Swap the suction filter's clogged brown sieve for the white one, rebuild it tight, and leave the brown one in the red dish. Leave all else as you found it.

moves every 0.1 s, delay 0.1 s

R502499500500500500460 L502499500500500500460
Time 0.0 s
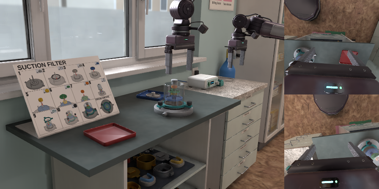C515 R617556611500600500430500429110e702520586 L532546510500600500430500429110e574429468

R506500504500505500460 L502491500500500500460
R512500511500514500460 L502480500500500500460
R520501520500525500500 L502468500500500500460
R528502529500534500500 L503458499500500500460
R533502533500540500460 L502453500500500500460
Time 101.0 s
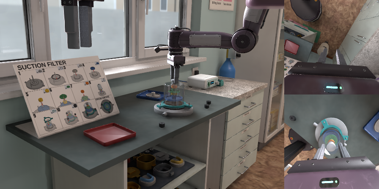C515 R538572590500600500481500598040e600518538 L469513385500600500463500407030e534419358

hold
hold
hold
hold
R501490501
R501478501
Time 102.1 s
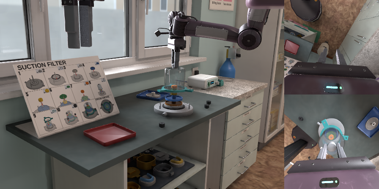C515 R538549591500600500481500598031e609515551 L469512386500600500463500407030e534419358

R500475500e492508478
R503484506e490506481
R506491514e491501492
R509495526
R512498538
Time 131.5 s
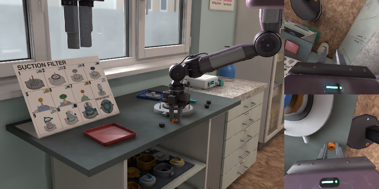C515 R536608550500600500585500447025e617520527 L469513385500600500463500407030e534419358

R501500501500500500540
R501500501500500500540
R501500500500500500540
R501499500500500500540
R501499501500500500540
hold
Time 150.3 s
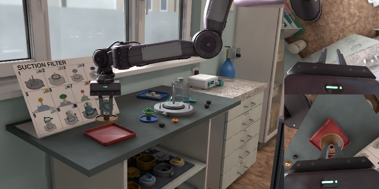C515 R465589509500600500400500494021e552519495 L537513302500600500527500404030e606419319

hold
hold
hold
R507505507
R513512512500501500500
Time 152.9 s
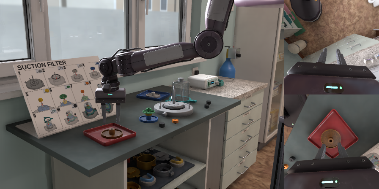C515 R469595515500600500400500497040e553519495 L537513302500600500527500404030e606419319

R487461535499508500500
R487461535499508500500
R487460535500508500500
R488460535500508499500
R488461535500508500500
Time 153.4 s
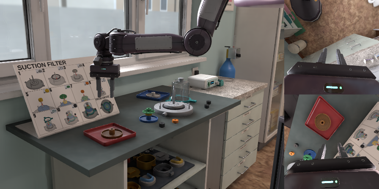C515 R462573534500600500401500512040e546517504 L537513302500600500527500404030e606419319

R488461535500508500500
R487461535500507500500
R488463533500507500500
R491469527500506500500
R494477520500505500500
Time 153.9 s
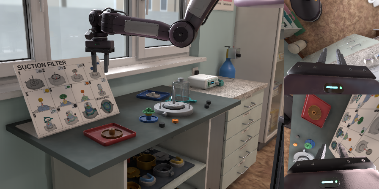C515 R454550555500600500404500528040e533508518 L537512302500600500527500404030e606419319

R497488511
hold
hold
hold
hold
hold
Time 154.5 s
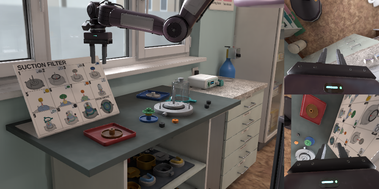C515 R453545559500600500405500531040e531507520 L537512302500600500527500404030e606419319

B497494496
B492484489
B487474482
B482464475
B477456469
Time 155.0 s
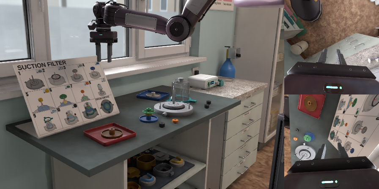C515 R461545577500600500407500536040e538507536 L532513316500600500522500402030e602419331

B473450466
B471447463
R502498498 B471445462
B471446462
B472449464
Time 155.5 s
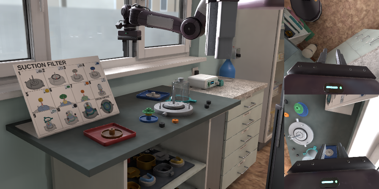C515 R490545629500600500413500549040e560507576 L523512361500600500507500400030e594420364

B475454467
B480461472
B484469478
B489479485
B495489493
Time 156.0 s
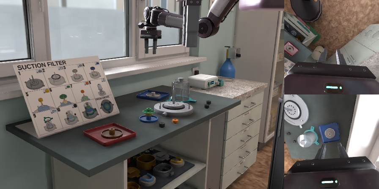C515 R514546662500600499418500557040e578507601 L520512392500600499498499400030e590419387

hold
hold
hold
hold
hold
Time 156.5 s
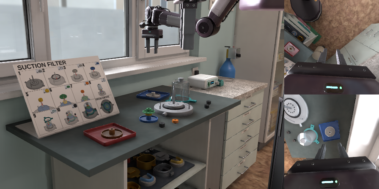C515 R513545661500600500418500557040e578507602 L519513391500600500497500400030e590419388

hold
hold
hold
hold
R501501499
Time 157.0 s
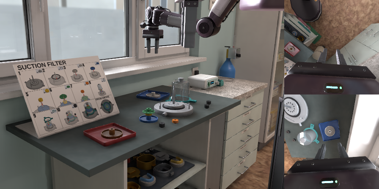C515 R514546662500600500418500557040e578507602 L520512392500600500497500400030e590419388

R503510500
R504521501
R504532501500501500500
R504541501
R505544500
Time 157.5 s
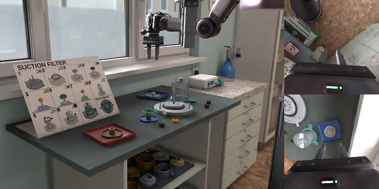C515 R515557662500600500419500558040e578508600 L520512392500600500497500400030e590419388

R504541500
R503532500
R503521500501501500500
R503511500
hold
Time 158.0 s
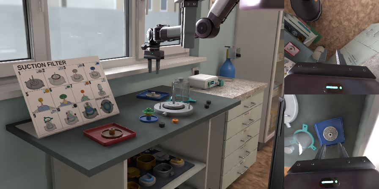C515 R516575662500600500419500559040e576509596 L519512392500600500497500400030e590419388

hold
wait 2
R501500500
R501504501e498503501 L502504501e497504501
R501512500e498511501 L502511501e497511501
R501519500e498517501 L502519500e497518501
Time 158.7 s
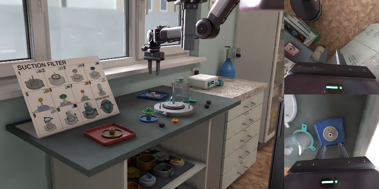C515 R516577662500600500419500559040e576509596 L520514392500600500497500400030e590420388

R501524500e498519501 L501524500e496521501
R501524501e498519501 L501524500e496521501
R501520501e498519501 L502520500e498520501
R501519500e498519501 L502518500e498519501
R501519500e499519501 L502519500e497519501
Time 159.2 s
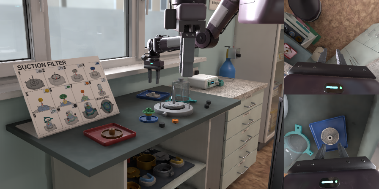C515 R516591662500600501419500559040e575522596 L519528392500600500497500400030e590434388

R501516500e499519501 L502516500e498518501
R501509500e500516501 L502509501e499513502
hold
hold
hold
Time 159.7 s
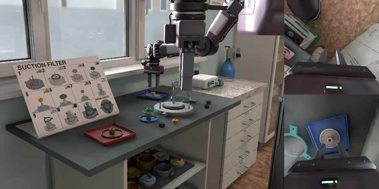C515 R516595662500600501419500559040e576529596 L520533392500600500497500400030e591440388

L502500500
hold
R501504498
R500510494499500501500
R500514492
R500514494
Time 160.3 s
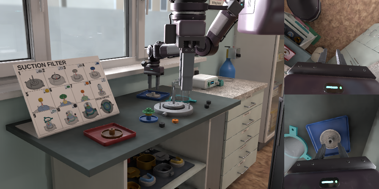C515 R516598661500600500419500559040e576529596 L520533392500600500497500400030e590440388

R501513497
R501511499
R501507500
hold
hold
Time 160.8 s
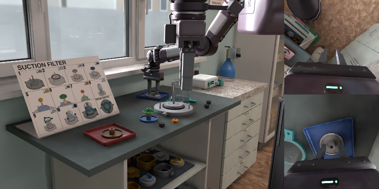C515 R516605659500600500419500559040e574529595 L520533392500600500497500400030e590440388

hold
R501500500500500500472
hold
hold
hold
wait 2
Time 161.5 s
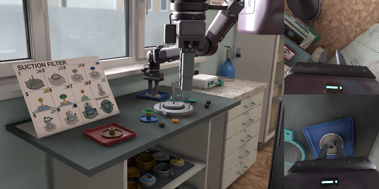C515 R516605659500600500419500559021e574529595 L520533392500600500497500400030e590440388

hold
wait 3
R501497500 L502497500
R501491500e499491501 L502491500e497491501
R501483500e498481501 L502483500e497482501
R501477500e498477501 L502477500e497477501
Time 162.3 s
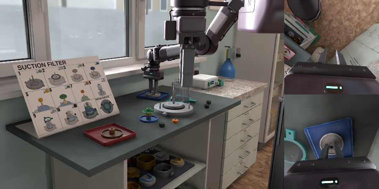C515 R516602659500600500419500559021e575528595 L520530392500600500497500400030e591438388

R502474500e500479501 L502474501e498476501
R502475500e499479501 L502475501e497477501
R501478500e498478501 L501478500e497478501
R501480500e498478502 L501479500e497479501
R501481500e498478502 L502481500e497479501
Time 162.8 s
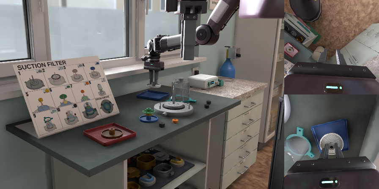C515 R516589659500600500419500559021e575516594 L520517392500600500497500400030e591426388

R501486500e497478502 L502486500e496481500
hold
hold
hold
hold
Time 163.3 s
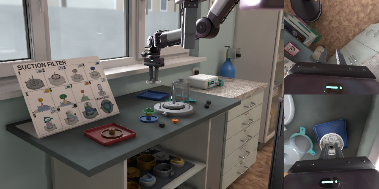C515 R516584659500600500419500559021e575508595 L520513392500600500497500400030e590420388

hold
R501495490500497500500
R500490477500494500500
R500487466500492500500
R500484459500491500500
R500483456500490500500
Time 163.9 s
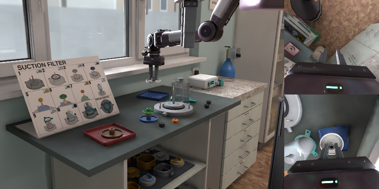C515 R515580648500600500414500550021e582514586 L520512392500600500497500400030e590420388

R500483456499490500500
R499483456499490499500
R499483457500490499500
R499483458500490500500
R500484460499490500500
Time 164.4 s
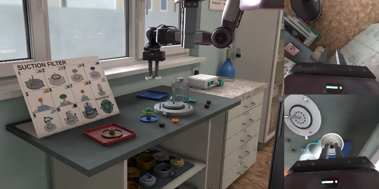C515 R514570623500600501406500533021e593519580 L520513392500600500497500400030e590419388

R500487468499492500500
R500491477500495500500
R500495489500497500500
hold
R501500502499500500500
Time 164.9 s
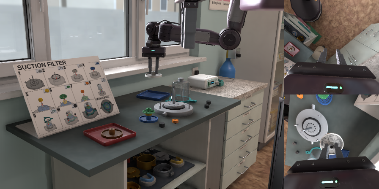C515 R513565609500600501402500522021e597519579 L520513392500600500497500400030e590419388

R501500501
hold
B501506495
B502515486
B503526475
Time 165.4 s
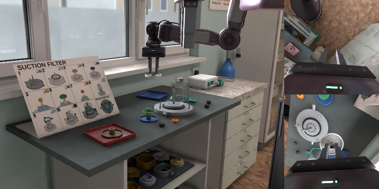C515 R514565609500600500403500523021e597519576 L518512392500600500496500400030e587419386

B505535467
B506543461
B507548456
B508551453
B508552452
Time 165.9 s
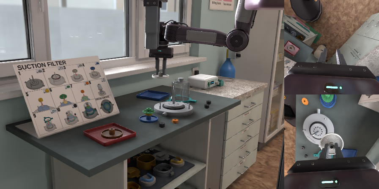C515 R523565602500600500406500535021e601519561 L500513386500600500484500401030e569419373

B508550453
B507546456
B506540462
B505532470
B503523479
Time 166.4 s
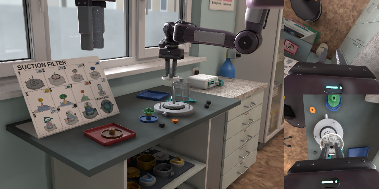C515 R534565592500600500414500551021e604519538 L473513383500600500467500406030e540419358

B502512488
hold
hold
hold
hold
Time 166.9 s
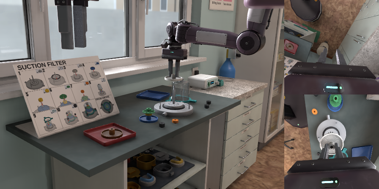C515 R537565590500600500416500555021e604519532 L467512384500600500463500407030e532419355

hold
hold
hold
hold
hold
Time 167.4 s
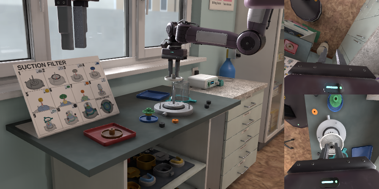C515 R536565589500600500416500555021e604519532 L467513383500600500463500407030e532419355

hold
R503505502500501500500
R504511503500502500500
R504513504500502500500
R504511504500502500500
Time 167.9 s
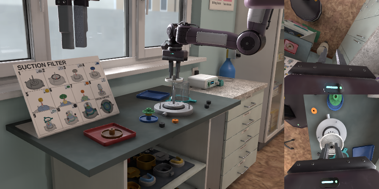C515 R537568590500600500417500556021e604519531 L467513383500600500463500407030e532419355

hold
R502501501
hold
hold
hold
R501504499
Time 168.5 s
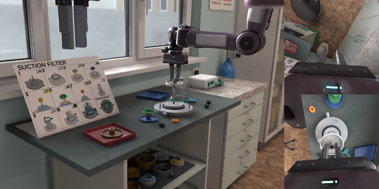C515 R538571591500600500418500557021e603519531 L467513383500600500463500407030e532419355

R500508498
R501511498
R501513499
R501514500
R501512501
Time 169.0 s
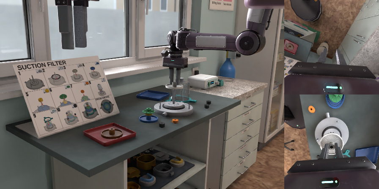C515 R538576590500600500418500557021e602520529 L467513383500600500463500407030e532419355

R501507501
hold
hold
R502508501
R501517501
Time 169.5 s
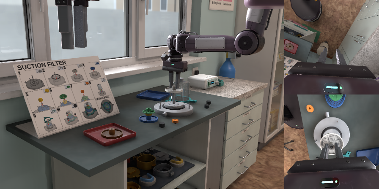C515 R538579590500600500418500557021e601519528 L467513383500600500463500407030e532419355

R501522500
R501523500
R501523500
R502521500
R502515500
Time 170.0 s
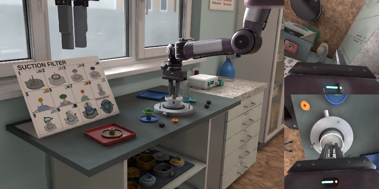C515 R538591590500600500418500557021e597519526 L467513383500600500463500407030e532419355

R501509500
R501504501
R501501501
hold
hold
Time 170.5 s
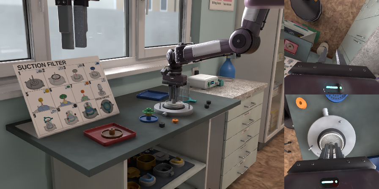C515 R538596590500600500418500557021e595519526 L467513383500600500463500407030e532419355

R501501500500500500540
R501501500500500500540
R501501500500500500540
R501501500500500500540
R501501500500500500540
R501500500500500501540
R502499500500500501540
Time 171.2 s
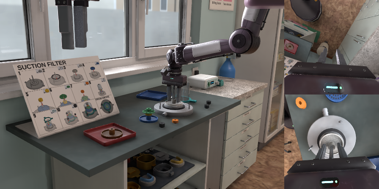C515 R538596590500600500418500557052e595519525 L467513383500600500463500407030e532419355

R502500500500500500539
hold
R501499501
hold
hold
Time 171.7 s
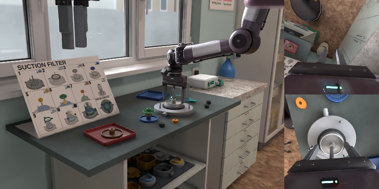C515 R538596590500600500418500557098e595519525 L467513383500600500463500407030e532419355

R501498501
R501486501
R502472501
R502459500
R502453500
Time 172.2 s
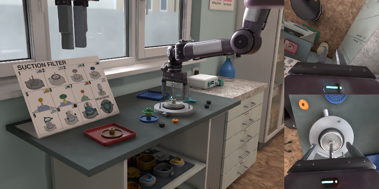C515 R538587590500600500418500557098e599519526 L467513383500600500463500407030e532419355

R501460500
R499472499
R492487493
R485501485
R476512475
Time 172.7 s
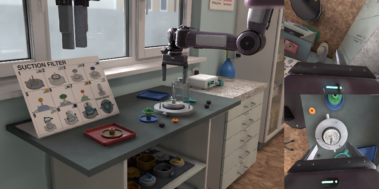C515 R535572588500600500418500557098e602519530 L467513383500600500463500407030e532419355

R470518468
R468520466
R467520466
R468521466
R469520467500499501500
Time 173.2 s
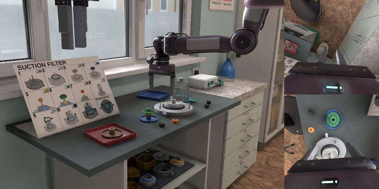C515 R517583570500600500418500557098e591518525 L467513383500600500463500407030e532419355

R475515473
R482510481
R491505490
hold
hold
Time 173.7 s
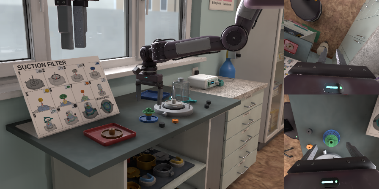C515 R506589559500600500418500557098e585516522 L467513383500600500463500407030e532419355

R502499501500500500500
hold
hold
R501513501
R502526501
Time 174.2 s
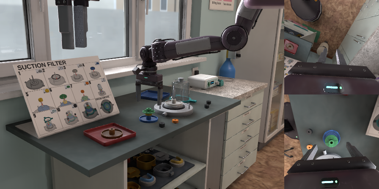C515 R507589559500600500418500557098e584516522 L467513383500600500463500407030e532419355

R502534501
R502536500
R501528500
R501517500
R502508500
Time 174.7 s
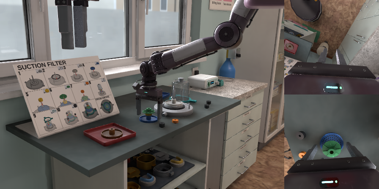C515 R507606559500600500418500557098e578513522 L467513383500600500463500407030e532419355

hold
hold
hold
R501499500500500500473
hold
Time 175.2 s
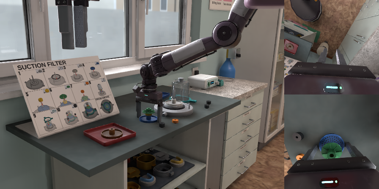C515 R507609559500600500418500557098e577513522 L467513383500600500463500407030e532420355

hold
hold
hold
hold
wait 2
R501491501
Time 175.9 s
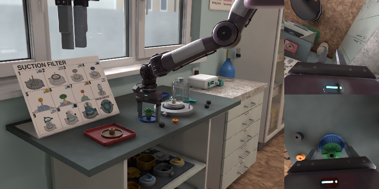C515 R507609559500600500418500557082e577513522 L467513383500600500463500407030e532419355

R501482501
R501475500e510505500
R502470500
R504467503
R505467505
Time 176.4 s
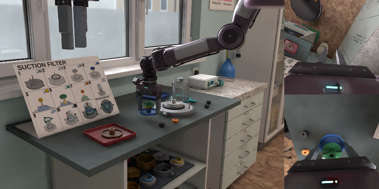C515 R507598559500600500418500557082e583515521 L467513383500600500463500407030e532420355

R507469507
R509470510
R513472513
R517475516
R520481519
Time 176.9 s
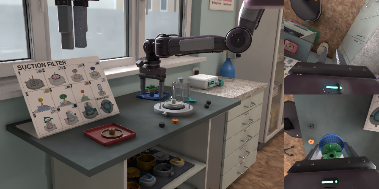C515 R511581563500600500418500557082e590518525 L467513383500600500463500407030e532419355

R521485522
R523489523
R524492524
R524495524
R524497525
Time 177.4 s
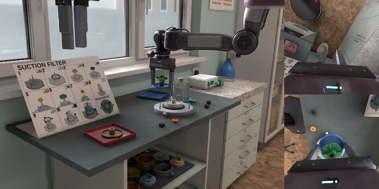C515 R523573575500600500418500557082e598519529 L467513383500600500463500407030e532420355

R524498524
R523497523
R520499520
R516501516
R511503510
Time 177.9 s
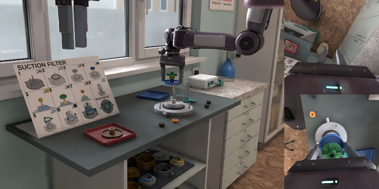C515 R535572588500600500418500557082e602519530 L467513383500600500463500407030e532420355

R506505505
hold
hold
hold
hold
